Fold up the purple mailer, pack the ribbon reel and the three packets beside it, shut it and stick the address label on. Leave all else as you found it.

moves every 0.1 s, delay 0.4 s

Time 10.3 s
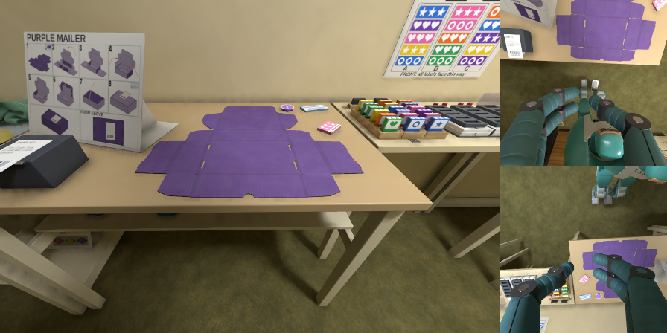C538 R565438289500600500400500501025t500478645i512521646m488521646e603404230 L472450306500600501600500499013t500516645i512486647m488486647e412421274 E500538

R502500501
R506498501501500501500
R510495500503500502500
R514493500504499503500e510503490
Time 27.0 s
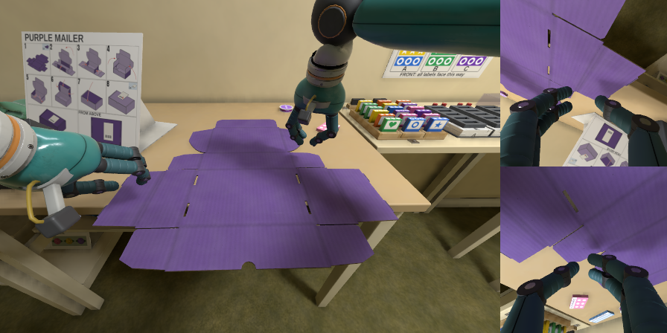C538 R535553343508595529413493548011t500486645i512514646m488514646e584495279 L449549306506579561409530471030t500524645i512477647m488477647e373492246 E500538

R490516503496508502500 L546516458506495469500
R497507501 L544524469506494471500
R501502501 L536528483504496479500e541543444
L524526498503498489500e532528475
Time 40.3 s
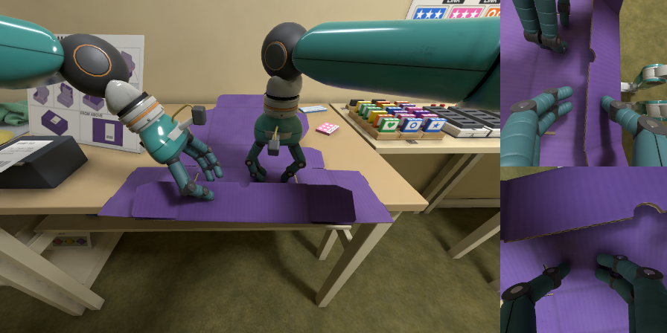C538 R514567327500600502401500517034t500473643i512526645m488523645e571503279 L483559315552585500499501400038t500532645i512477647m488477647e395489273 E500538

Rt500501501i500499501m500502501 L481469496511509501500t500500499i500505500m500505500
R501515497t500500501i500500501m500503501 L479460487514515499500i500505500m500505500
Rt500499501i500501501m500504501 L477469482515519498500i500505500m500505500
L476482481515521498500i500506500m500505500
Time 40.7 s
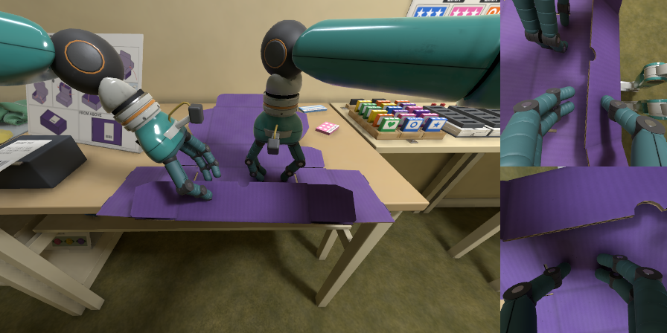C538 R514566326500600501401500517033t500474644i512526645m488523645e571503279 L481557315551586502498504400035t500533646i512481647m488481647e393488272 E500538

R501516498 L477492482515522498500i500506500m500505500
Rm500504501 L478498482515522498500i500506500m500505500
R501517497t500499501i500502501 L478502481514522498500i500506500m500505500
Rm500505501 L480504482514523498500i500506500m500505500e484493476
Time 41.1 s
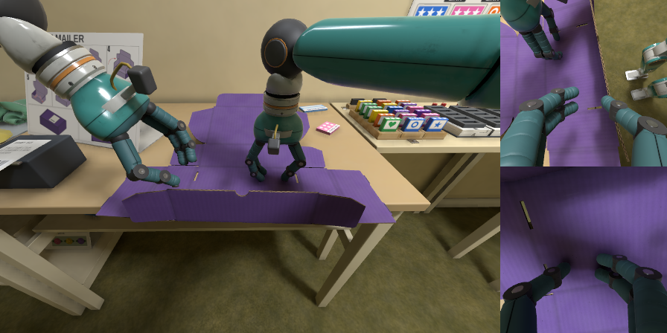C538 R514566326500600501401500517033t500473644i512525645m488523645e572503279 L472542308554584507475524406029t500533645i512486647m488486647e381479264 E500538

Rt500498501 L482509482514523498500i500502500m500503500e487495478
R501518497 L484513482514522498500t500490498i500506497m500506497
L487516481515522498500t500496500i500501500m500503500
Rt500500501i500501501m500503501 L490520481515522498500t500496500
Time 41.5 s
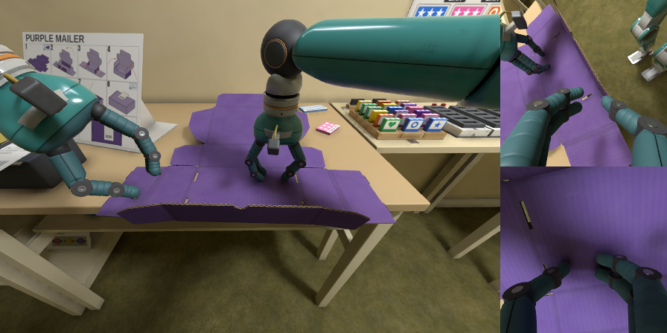C538 R514566326500600501401500517034t500473644i512525645m488523645e571503279 L462541300559580508448545427023t500532645i512493647m488491647e372475252 E500538

Rt500502501i500499501m500502501 L492526481514522498500t500497501i500499501
Rt500504501i500498501m500501501 L495530481514521499500
L499531482512519499500t500496501
L501528487509515499500t500495500
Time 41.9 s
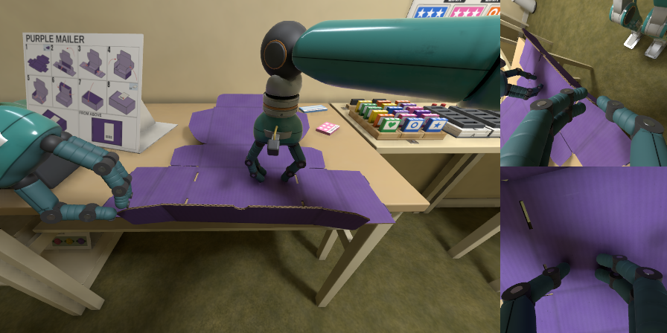C538 R514567326500600501401500517034t500473644i512525645m488523645e571503279 L456546291564577505431560461013t500527645i512497646m488496646e367475243 E500538

Rt500503501i500499501 L502516493505508499500t500495500
Rt500501501i500500501m500502501 L500506499t500494500
Rm500503501 Lt500495500
Rt500500501i500501501 Lt500495500
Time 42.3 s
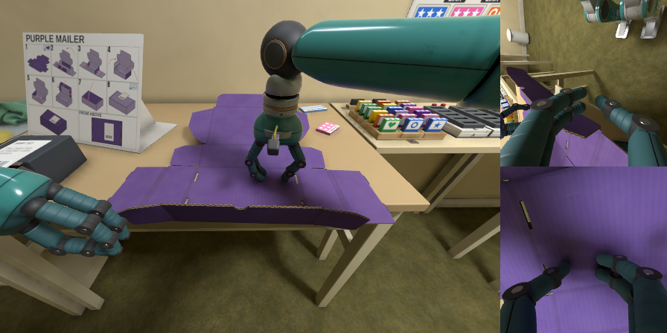C538 R514566326500600501401500517034t500473644i512525645m488523645e571503279 L454559283567574500426567495010t500524646i512496647m488496647e365482238 E500538

Rt500499501m500504501 Lt500495500
Lt500495500
Ri500502502 L500500502t500495500
Ri500501502 L500501503t500495500
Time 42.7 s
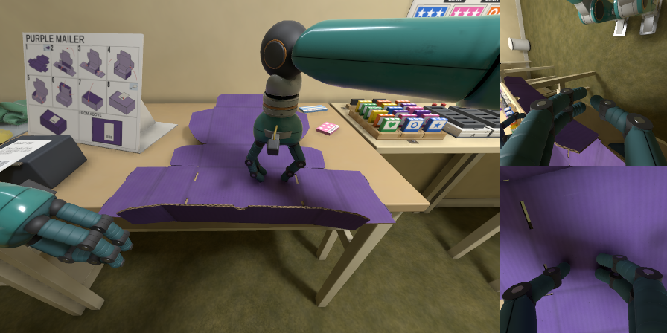C538 R514566326500600501401500517034t500473644i512525645m488523645e571503279 L454561282567574500426567500004t500517646i512496647m488496647e366485237 E500538

Rt500501501m500503501 L500501503t500495500
Ri500500501 Lt500495500
Lt500490495i500508496m500508496
Lt500481489i500515492m500515492
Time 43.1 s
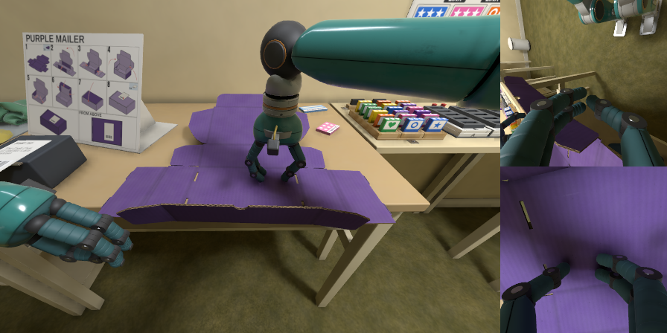C538 R514566326500600501401500517034t500473644i512525645m488523645e571503279 L454561282567574500426567500000t500512646i512496647m488496647e366484237 E500538

Lt500478486i500518490m500518490
Rt500502501m500502501 L500501503500501500500t500481488m500516491
L499503514500502500500t500487493i500510495m500510495
L498504527500503500500t500495497i500504498m500505498
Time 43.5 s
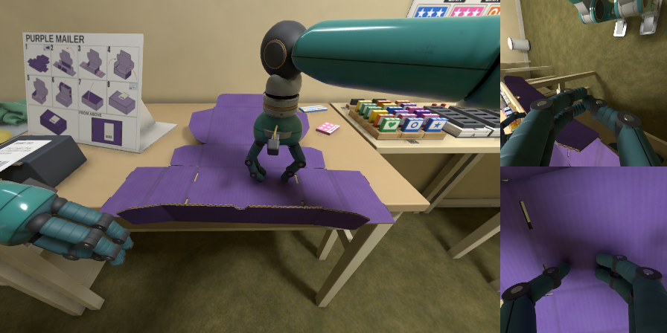C538 R514566326500600501401500517034t500473644i512525645m488523645e571503279 L454561282567574500426567500000t500506645i512497646m488497647e366485237 E500538

L495502534t500501500i500499500m500499500e510507518
L494498535500501500500t500503501i500498501m500498501
L499496535t500502500
Rt500501501 L507495534m500499500
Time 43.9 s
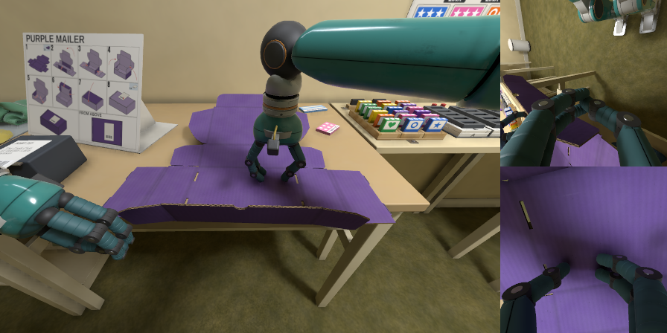C538 R514566326500600501401500517034t500473644i512525645m488523645e571503279 L454561284567574499426567502000t500503643i512500645m488500645e367486238 E500538

Rm500503501 L516494530
L524495524499500501500
L530496516
L533496510500500500500
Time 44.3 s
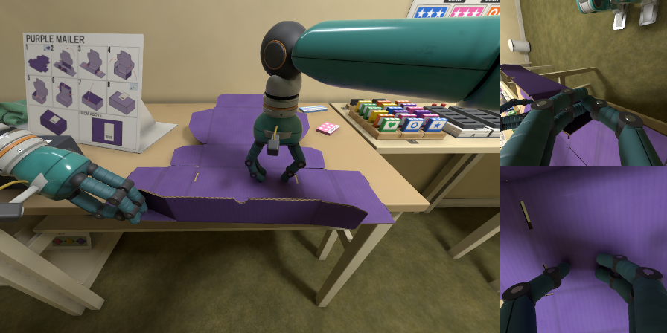C538 R514567326500600501401500517034t500473644i512525645m488523645e571503279 L453560300568574497426568504000t500506644i512497646m488498646e371489246 E500538

L534499502e512502515
L533502495t500499500
L528504488m500501500
R502517497 L520505485
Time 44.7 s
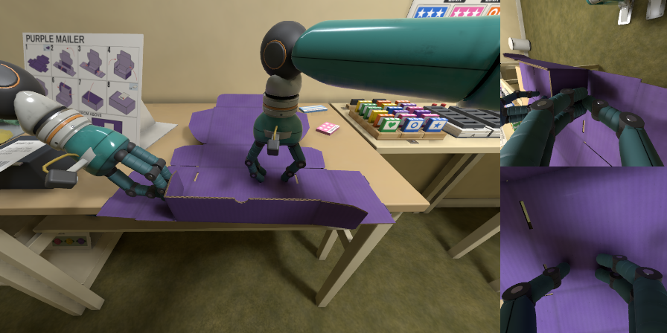C538 R514567326500600501401500517034t500473644i512525645m488523645e571503278 L464558309567574497426567503000t500507644i512498646m488498645e379492255 E500538

L510504490i500499500m500501500
Li500501500
hold
Li500501500
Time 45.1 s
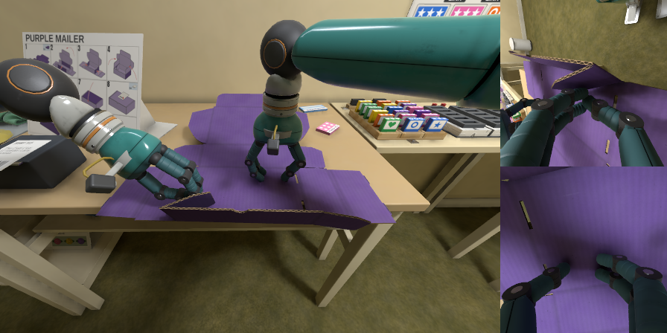C538 R514566326500600501401500517034t500473644i512525645m488523645e571503279 L477558305567574497426567504000t500507644i512498646m488497646e383493260 E500538

Rm500502501
Lt500499500
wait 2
L501501516t500501500i500499500m500499500
L500499533t500510501i500489501m500489501
L493494545t500519502i500483501m500482501
L483491550t500521501i500478500m500476500
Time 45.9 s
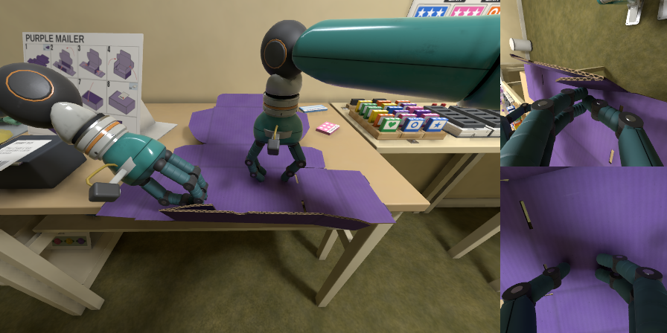C538 R514566326500600501401500517034t500473644i512525645m488523645e571503279 L479558303567574497426567503000t500506644i512498646m488498646e384494260 E500538

L471487548503500499500i500482500m500482500e508493511
L462485543507500498500
L458487542513500497500
L459494541517500495500
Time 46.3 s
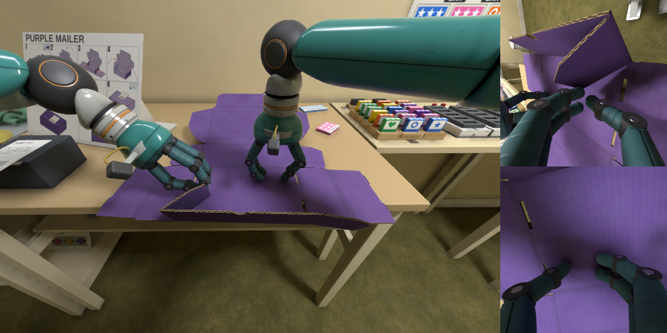C538 R514566326500600501401500517034t500473644i512525645m488523645e571503279 L478557315567574497426567503008t500515645i512490647m488490647e389495265 E500538

L464505542514500496500
L472514540508500498500
L486521529504500500500
L497525516
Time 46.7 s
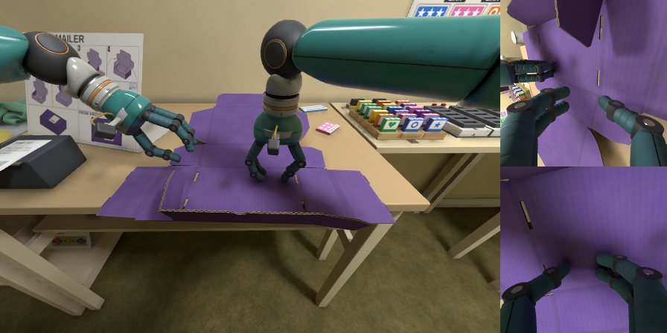C538 R514566326500600501401500517034t500473644i512525645m488523645e571503279 L463550335570571504429569511039t500529645i512473647m488472647e390493267 E500538

L501519507
hold
hold
hold
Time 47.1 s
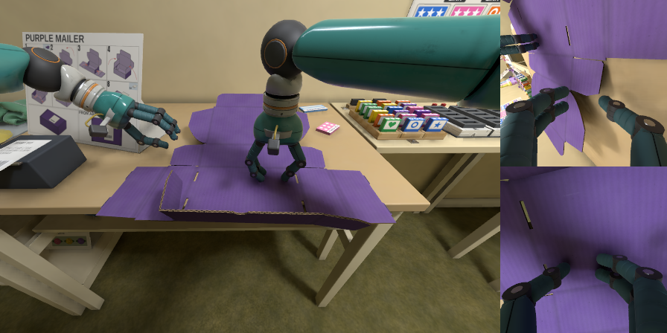C538 R514566326500600501401500517034t500473644i512525645m488523645e571503279 L451553351573566514432570521040t500529645i512472647m488472647e399498271 E500538

hold
hold
hold
L500502502
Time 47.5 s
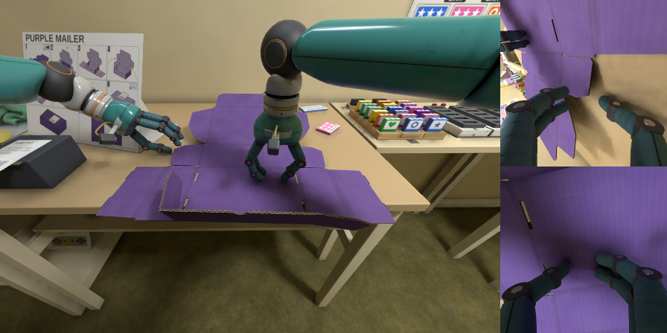C538 R514566326500600501401500517034t500473644i512525645m488523645e571503279 L451559353573567515432570522040t500529645i512472647m488472647e403500273 E500538

hold
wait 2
L513502500
L525502499e501500500
L524495494
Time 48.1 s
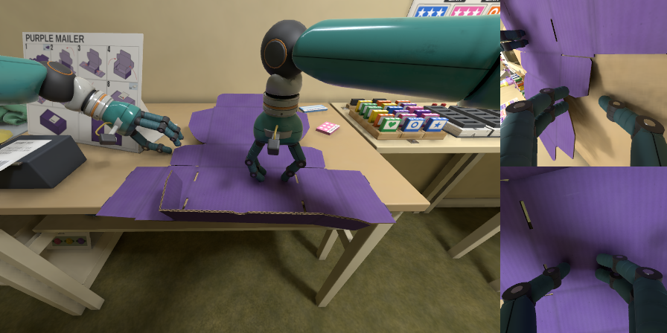C538 R514566326500600501401500517034t500473644i512525645m488523645e571503279 L451559353573567515431569522040t500529645i512472647m488472647e404500273 E500538

L517485488500500502500
L513481483500499504500
L515480481500499505500
L522484484500498506500t500499500
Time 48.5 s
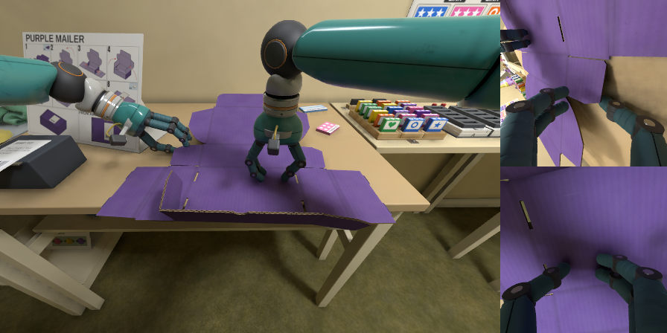C538 R514566326500600501401500517034t500473644i512525645m488523645e571503279 L458559352573567515431569522040t500529645i512472647m488472647e404500273 E500538

L529489489500498508500
L534496497500498509500t500498500
L536503504499498510500e522487522
L534510508499498510500e529490523
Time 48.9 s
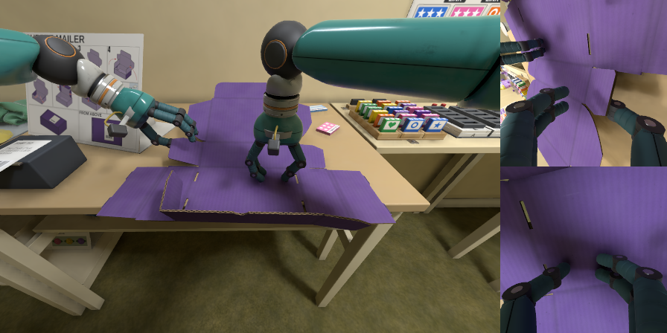C538 R514567326500600501401500517034t500473644i512525645m488523645e571503278 L464551344567572517426564521041t500530645i512472647m488472647e394495269 E500538

L531515510500497510500
L525518509501497509500t500498500
L517521506500498507500
L508514504
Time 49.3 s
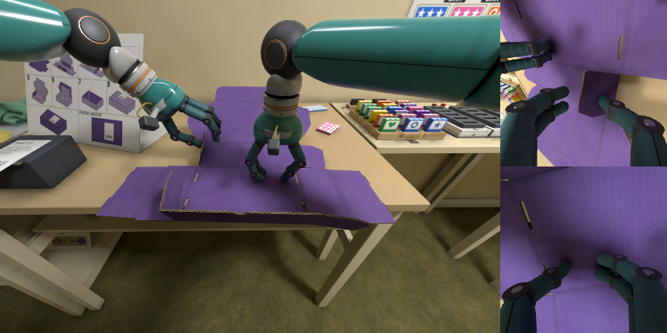C538 R514566326500600501401500517034t500473644i512525645m488523645e571503279 L479550343556581519417553518041t500530646i512472647m488472647e398488275 E500538

L502505503
hold
Lt500501500
Lt500502500
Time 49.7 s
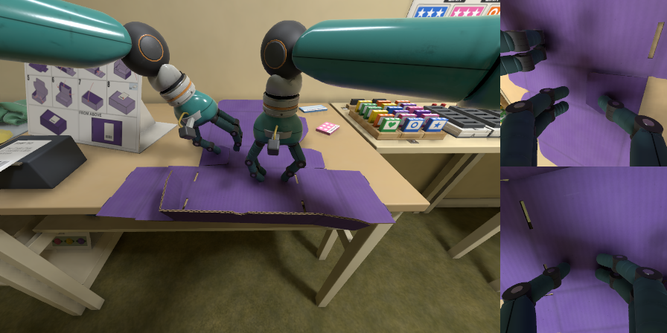C538 R514566326500600501401500517034t500473644i512525645m488523645e571503279 L488557345545587521411543516039t500528645i512472647m488472647e410488281 E500538

hold
Rt500504501i500497501m500498501 L500501500t500496500i500504500m500504500
Rt500513497i500489499m500491499 L499493494i500505500m500505500
R502514497t500524492i500481495m500483495 L498485487i500505500m500505500
R507500495499499502500t500530488i500477493m500479493 L497479483t500496500i500505500m500505500
R515480493499499504500t500524490i500480494m500482494 L497479481499498500500t500496500i500505500m500505500
R525460488501499509500t500513495i500486496m500486496 L499488481496486500500t500496500i500505500m500505500
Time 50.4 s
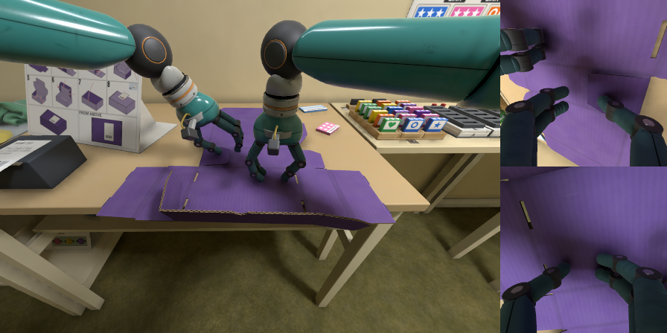C538 R514566326500600501401500517034t500473644i512525645m488523645e571503279 L488557345545587521411543515038t500527645i512473647m488472647e411488282 E500538

R532460479501498513500t500483511i500512507m500512507 L500503480492474501500t500496500i500505500m500505500
R523479484500498509500t500487510i500507506m500507506 L501509487494480501500t500496500i500505500m500505500
R508495494t500490508i500505505m500504505 Lt500496501i500505500m500505500
Rt500500503 Lt500496500i500505500m500505500
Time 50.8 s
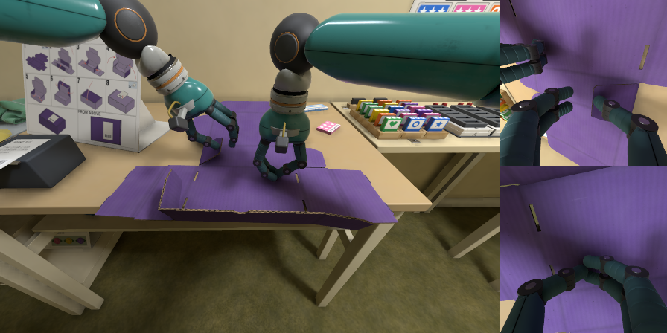C538 R517562324497600500401497516000t500499635i512506640m488505640e577502277 L487548338545587522411543514026t500522645i512479647m488478647e403483279 E500538

Rt500504501i500497501m500496501 Lt500495500i500505500m500505500
Rt500505500i500496500m500495500 L500502499t500495500i500505500m500505500
R501500500500500500500t500506500i500495500m500494500 L501500500500500500500t500495500i500505500m500505500
R502499498500500501500i500495500 L500501499500498500500t500495500i500505500m500505500
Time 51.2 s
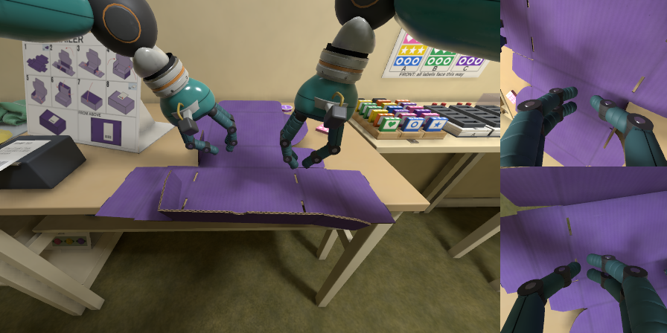C538 R525551318485599502402485514008t500487645i512512646m488512646e593501272 L486549333538589527410542488015t500517645i512485647m488484647e402482279 E500538

R510495492500499505500t500505498i500496499m500495498 L500503495498492500500t500495500i500506500m500505500
R518492486501499509500t500516491i500487494m500486493 L501506491495486500500t500497500i500502500m500503500
R522489484501499511500t500522487i500483491m500482490 L502507489494484501500t500492496i500507497m500507497
R524489480501498512500t500525483i500480489m500479488 L502508488494482501500t500482490i500515493m500515493
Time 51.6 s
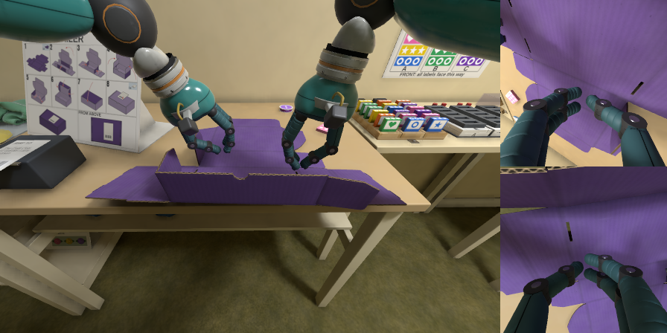C538 R525551318485599502402485514000t500492646i512508647m488507647e593501272 L486549333538589526410542488004t500511645i512490647m488490647e402482279 E500538

R530488469501497517500t500518489i500486493m500485492 L501512486493475501500t500474483i500522488m500522488
R534490458501496522500t500510494i500492496m500491495 L502515483491469501500t500477486i500519490m500519490
R530499449502496523500t500504498i500498499m500496498 L502517482490466501500t500484491i500513493m500513494
R520512447502497521500t500497501i500503501m500501501 L502519483490466501500t500491495i500508496m500507497e516515502
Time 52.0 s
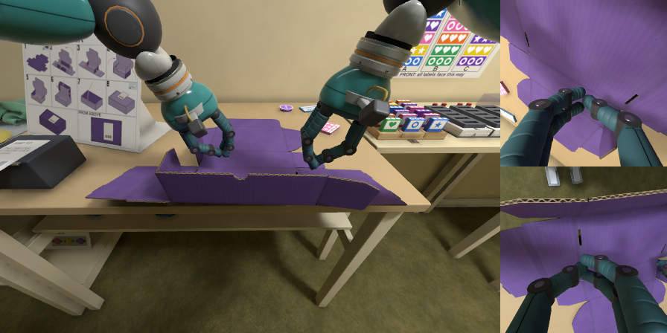C538 R532547313474596503404474512000t500498644i512503645m488502645e604502265 L486551330533590528413540470000t500506645i512495646m488495646e403483279 E500538

R506530455500497515500 L502522487492470501500t500497499i500503499m500502499e516515502
R497542466500498509500m500501500 L502520490494477501500t500503501i500498501m500498501
R492542477500499505500 L500513494496487501500
R493534486 L500503499t500502500m500499500
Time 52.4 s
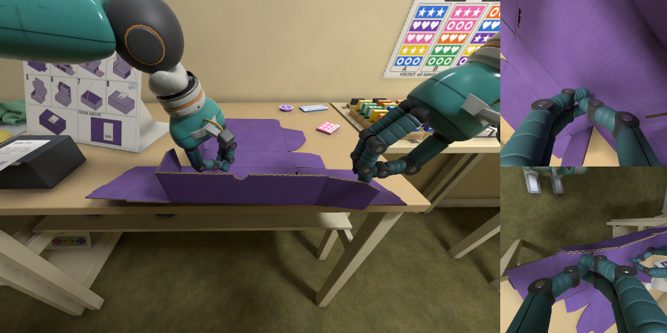C538 R544543296447584504416446506000t500498643i512503645m488502645e625502238 L487556323519594527435533431000t500501643i512499645m488499645e407489279 E500538

R495522493 Lt500496498i500505498m500504498
Lt500485491i500513493m500513493
Lt500475483i500521487m500521488
hold
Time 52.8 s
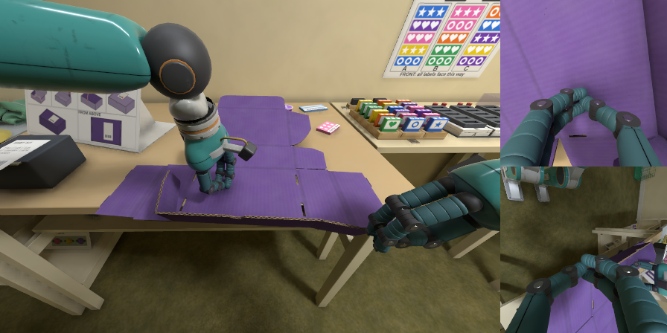C538 R544557280433574504426433503000t500496644i512505646m488503645e628509219 L487563319509597523462525411000t500503643i512496646m488496646e413494280 E500538

Ri500499500 Lt500478485
Li500519489
L500500499t500479486
R499500500 L500500498
